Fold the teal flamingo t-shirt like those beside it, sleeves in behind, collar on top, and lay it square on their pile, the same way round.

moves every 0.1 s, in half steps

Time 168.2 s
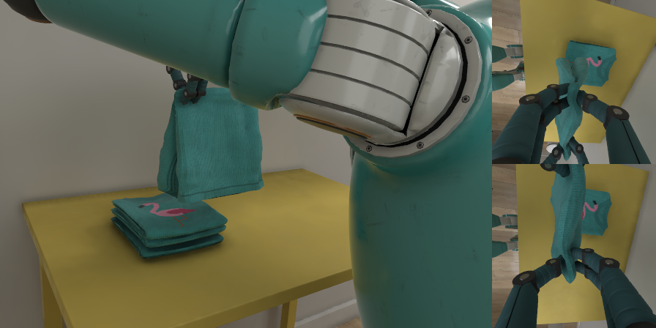C515 R502519456481598500434487574002t500484645i512502647m488504646e583468481 L477519434502599511434493575002t500510645i512489646m488492647e450484362

B507535481
B507534482
B507532484
B506530485
B506528486
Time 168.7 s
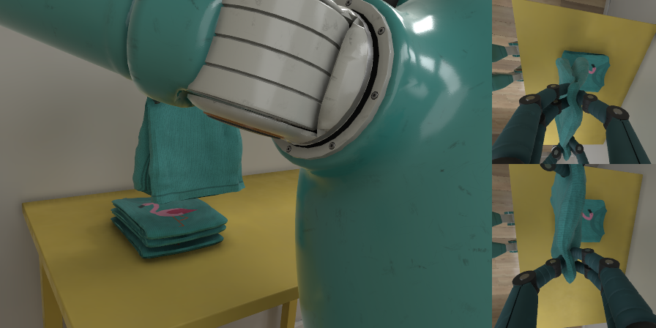C515 R492519452481598502439487578002t500484645i512502647m488504645e575468472 L466519432503599511439493579002t500510645i512489646m488492647e434484362

B505526487
B505523488
B504521489
B504519490
B503516492
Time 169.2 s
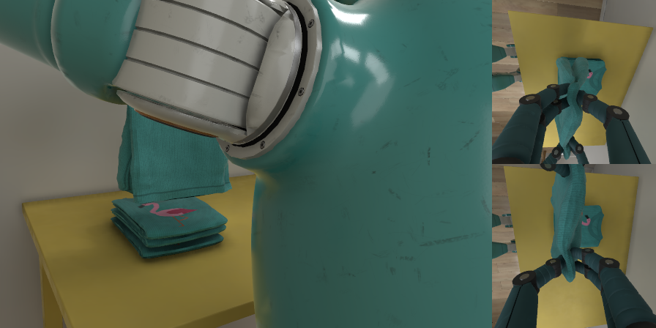C515 R486519450481598503442487580002t500484645i512502647m488504645e569468466 L458519430503599511442493581002t500510645i512489646m488492647e424484362

B503513493
B502510495
B501507496
B501504498
hold
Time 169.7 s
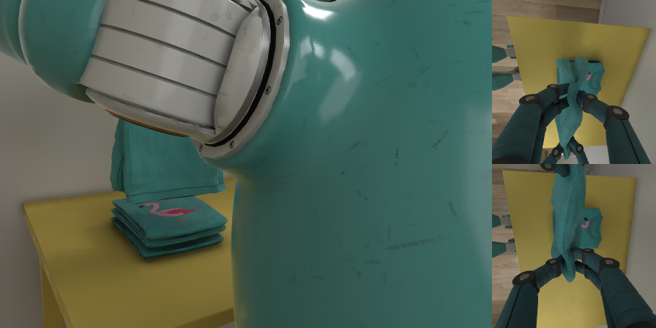C515 R484518449481598503443487581002t500484645i512502647m488504645e567468463 L456519430503599511443492582002t500510645i512489646m488492647e419484362

hold
hold
hold
hold
hold
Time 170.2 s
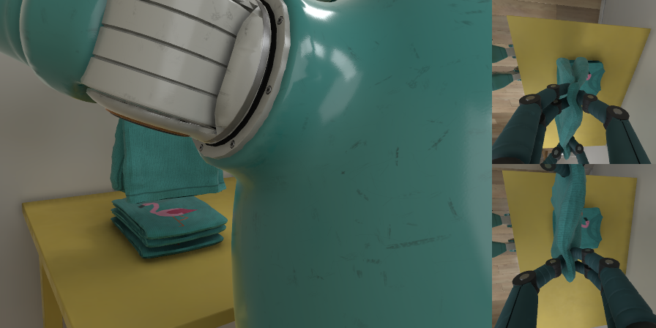C515 R484518450481598503443487581002t500484645i512502647m488504645e567468464 L456519430503599511443493582002t500510645i512489646m488492647e419484362

hold
hold
hold
R498500504 L498500504
R496500509502500501500 L496500509
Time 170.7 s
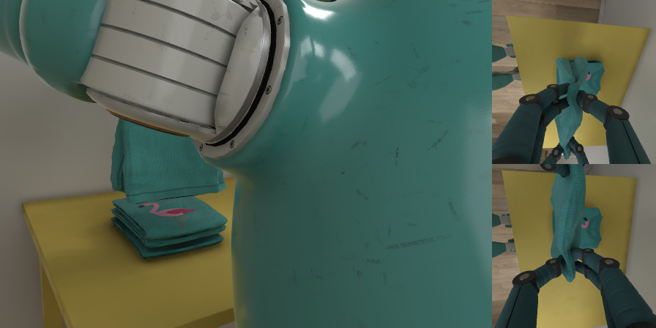C515 R483518450481598503443486581002t500484645i512502647m488504645e567468464 L456519431503599511443493582002t500510645i512489646m488492647e419484362

R494500515504502502500 L494500515501500503500
R492500518 L491500520503500503500
R489500524503502503500 L489500524504500502500
R490500528 L488500527505500502500
R489500530505502502500 L486500531505502504500
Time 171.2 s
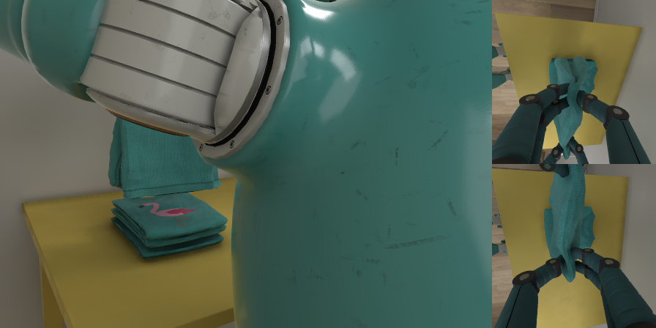C515 R481519456479598506445483582002t500484645i512502647m488504646e566469464 L453519437501599514444489582002t500510645i512489646m488492647e421484365

R486500531505502502500 L485500533505502504500
R484500530505500504500 L484502530505502502500
R487502529505500504500 L484502530505502502500
R487502529505502502500 L484502530505500504500
R487502529505502502500 L486500531505500504500
